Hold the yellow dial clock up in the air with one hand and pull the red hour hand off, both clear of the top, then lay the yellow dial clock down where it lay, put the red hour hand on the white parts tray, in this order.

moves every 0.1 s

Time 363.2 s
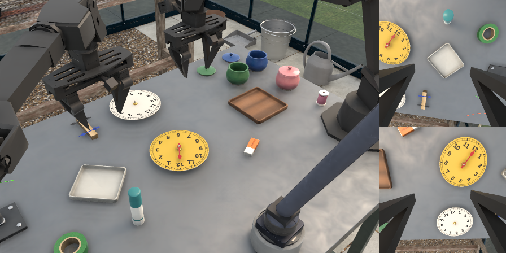C539 R503607431501600500427501431066 L459602378500600499427499431066

R501490500500500503500 L500493500502500500500
R501492500498499505500
R502494501495498507492
R502500501491496511500
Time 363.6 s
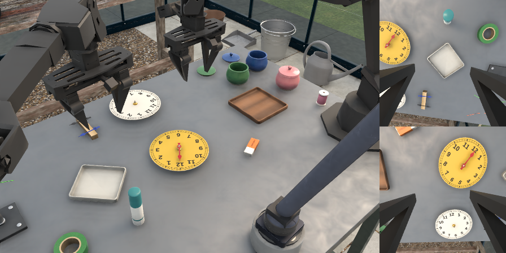C539 R503610431501600498428499430060 L459602378500600499427499431066

R501505503487495516487
R500513503484493519500
R500519504482493520494
R500522504481493520500
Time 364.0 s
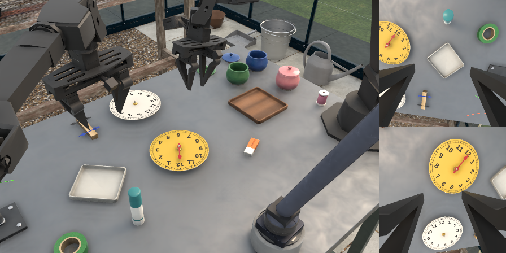C539 R502619431488597480436477426046 L459602378500600499427499431066

R500522504481493520494
R499527504481494519500
R498535504481494517494
R498538504480494516500
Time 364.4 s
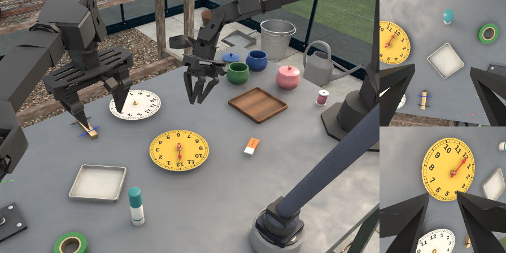C539 R502631432476588459450452428034 L459602378500600499427499432066

R499539504480494516497
R500541504480495514500
R501536502481495513500
R501529501483496511500
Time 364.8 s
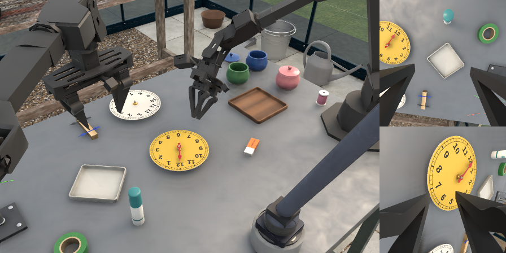C539 R503644432468573439465432436031 L459602378500600499427499432066

R501522501487498508500
R501513501491499505500
R500506501
hold
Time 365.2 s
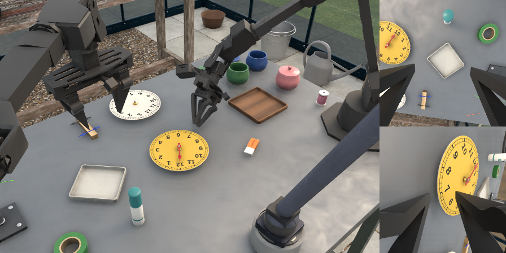C539 R503649433466566433470425442031 L459602378500600499427499432066

R500499500498501501500
hold
hold
R499499500
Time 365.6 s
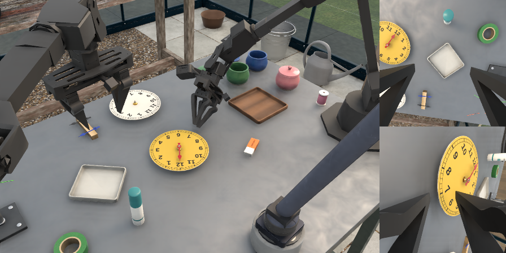C539 R503649432466565432470424443031 L459602378500600499427499432066

R495501496499500502500
R490504491499500503496
R485507485498500504500
R482509481497500504500
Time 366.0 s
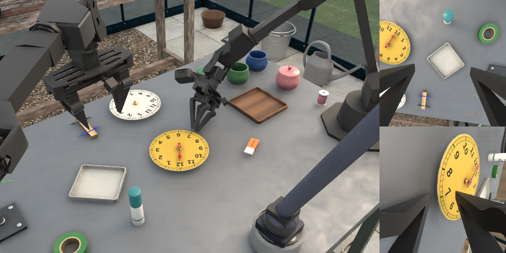C539 R501652430465563431471423444031 L459602378500600499427499432066

R483506483497500504500
R486504486
hold
hold
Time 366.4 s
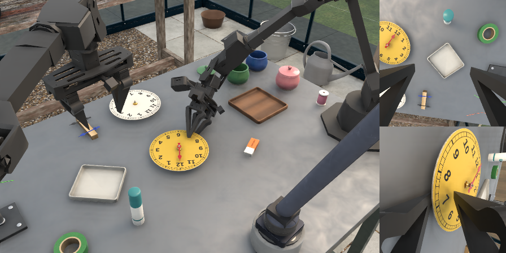C539 R499654426464561430472421446027 L459602378500600499427499432066

hold
hold
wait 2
R495496498499500502492 L504494502505503500500
R496495498497499502487 L509496505509506500490
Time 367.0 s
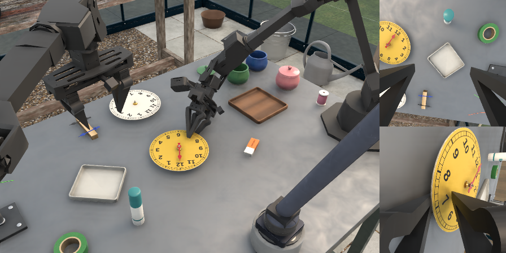C539 R499655425464561429472421446017 L459602378500600500427500432066

R496486499496499504500 L516503511513511501500
R496477501495500506492 L523508515517514501488
R496473501494500507500 L527510517519517501500
R497471501494500508494 L530512519520518500493
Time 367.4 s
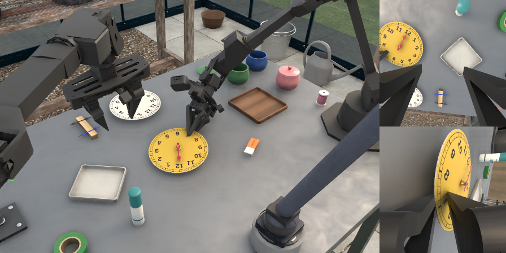C539 R498651425462555425474417451010 L465609384499599513418506444045

R498472499492500507495 L532517521519518501500
R498473498491500507500 L534522523518518501492
R498468498490501508500 L535523524518519501500
R497462498490501509500 L535525524518519501493
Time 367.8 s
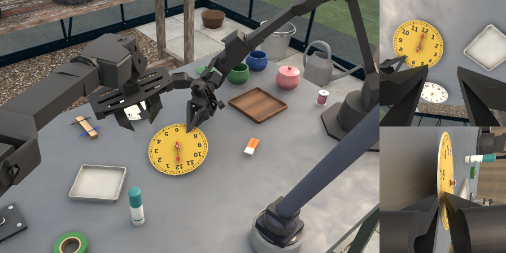C539 R498646424460545420478411460003 L475616391502595531408514463030

R498453499490501509500 L535526523518519501500
R498444500491501509500 L535524522517518501496
R497438501492500510500 L534522521517517501500
R496439502494500509500 L532519519515516501500
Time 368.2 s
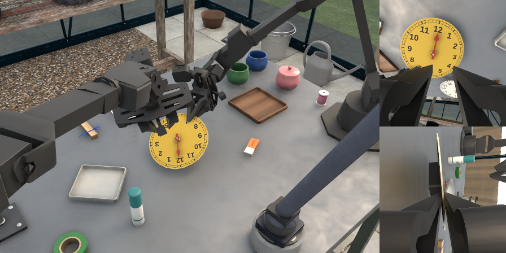C539 R498636423458536416482407469002 L485624398507588546403517483024

R496446502 L525515515512513501500
R496454502499500508500 L518510511509510501500
R496463502 L511505507
L506502504
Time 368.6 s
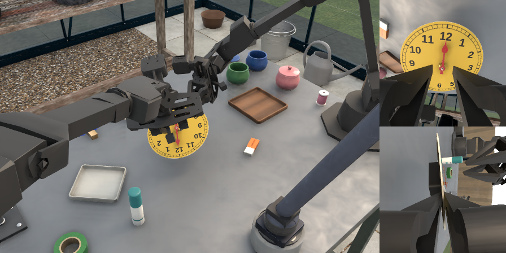C539 R498630423458533416483406472002 L490628402511584553402517494024

hold
hold
L500501504502501499500
L499505509503501498500
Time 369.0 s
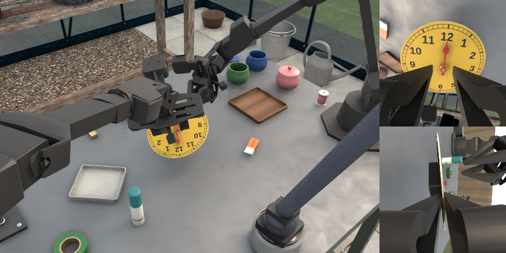C539 R498630423458533416483406472002 L491628402512584554402517495024

L499508516504502497500
L499510522505502497494
L500511523505502497500
L502508521505501498492
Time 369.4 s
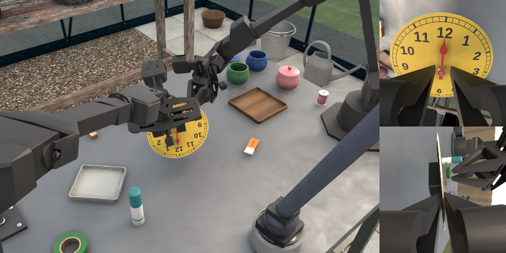C539 R498630423458533416483406472002 L490633407515582556402519498014

L502504517
L503501513
L502497510
hold
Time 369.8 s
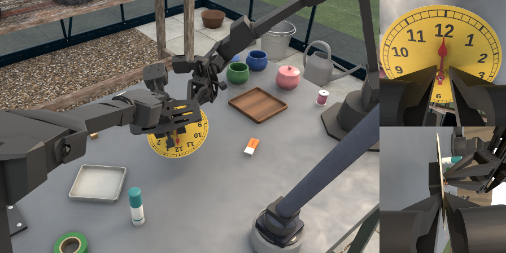C539 R498630423458533416483406472002 L491636409515581556402520498014

hold
L501492506503500499486
hold
hold
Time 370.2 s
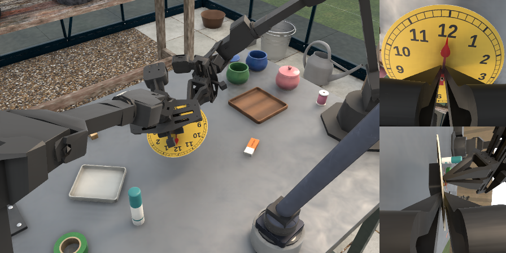C539 R498629423458533416483405472002 L491636410515581557402520499003

L500493505502500499500
hold
hold
L499482504503499498500
L498471502505499497500
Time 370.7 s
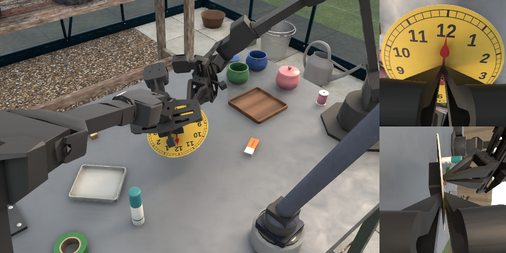C539 R498629423457533416483405472002 L491636410516581557402520499002

L496466500
L495462498
L493458497
L493458496
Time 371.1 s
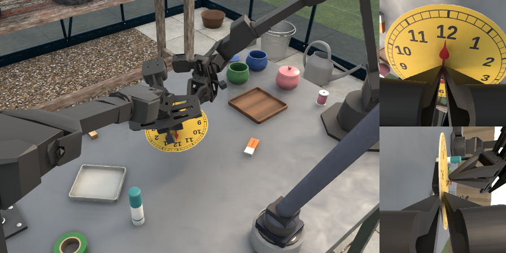C539 R497629423457532415484405472003 L491632409517580557402521499002

L493458495
L493460495
L494464497
hold
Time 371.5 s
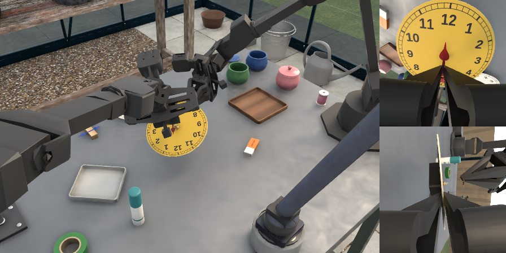C539 R497628423457532415484405472002 L489627407516580558402521499002

hold
R498480502501500505500
R498483502
R498498502502500502500 L497477499
R499514501503500500500 L494477497503500499500
R499527500503501499500 L487480492500500500500
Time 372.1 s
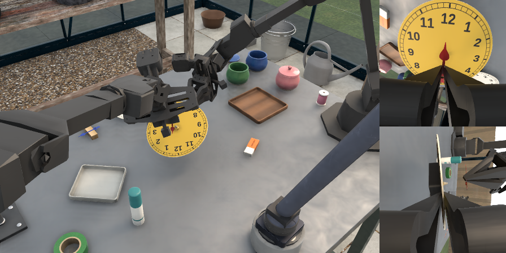C539 R497629423458533416485406470002 L489626407516580557402521499002

R500536499502501498500 L478485488497499501500
R500536498501501498500 L467492484494499503500
R500532499502500498500 L459498481491499504500
R501528501504500497500 L454503480490499504500
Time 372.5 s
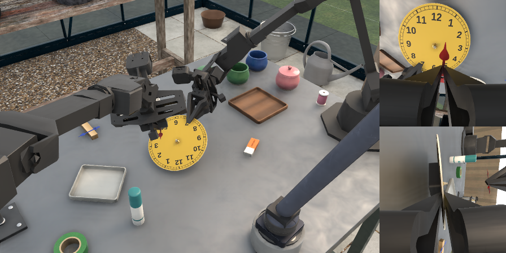C539 R498641424458537417482407468002 L481628403513586550401517497002

R502523502506500497507 L452507480488499504500
R499511504509500498500 L452514480487498505500
R497501504511500499507 L451520480485498505500
R496498505512500499500 L450523479485499506500
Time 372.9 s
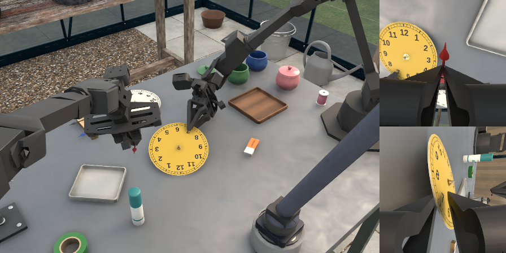C539 R498648425460545420478411461012 L467634396508593536401511494002

R494494505513500500505 L450524479485500507500
R493491505512499501500 L453524480485499506500
R492488504511500502506 L458522482487499506500
R493488503509500502500 L468522488490499504500
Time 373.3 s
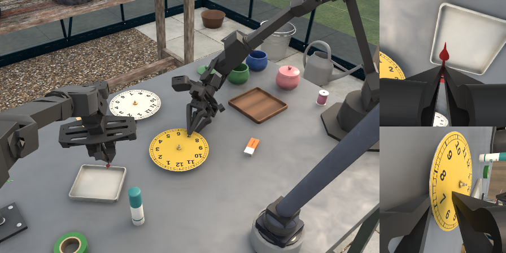C539 R499653426463556426473417451023 L453642390502598521400503492002

R494488502507500503505 L478521493
R496485504 L487518497
R498481506502499505500 L492514499
hold
